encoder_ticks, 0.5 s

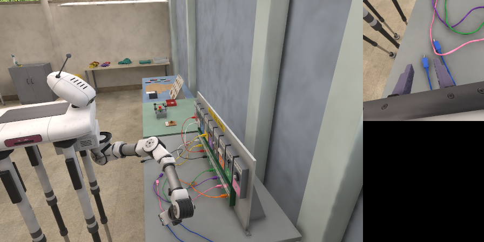R joints 35 109 118 64 47 115 162, 496 -436 71, -19 63 -76, 96 30 0, 41. Torso joints 565. Base. Camera 375 -1157 879, 26 87 -42, 95 -30 -4
2443,3294,3387,2771,2587,3358,3891,41,565,0,0,2048

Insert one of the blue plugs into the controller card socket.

2415,3275,3387,2825,2594,3312,3859,25,565,0,0,2048
